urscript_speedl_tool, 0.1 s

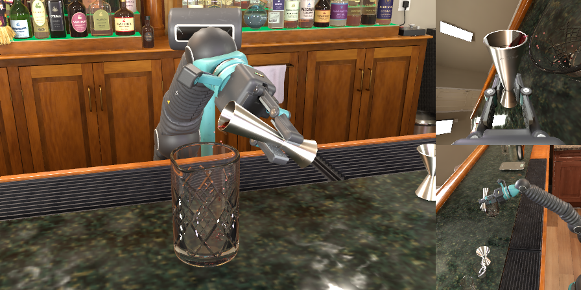R 80 223 576, 39 33 -86, -52 85 9, 20. Camera 1347, 0 36 93, 100 0 0

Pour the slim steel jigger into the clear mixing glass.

speedl(in_tool([0.009, -0.031, 0.000, 0.14, -0.07, 0.36]), a=5)
rq_move(255)
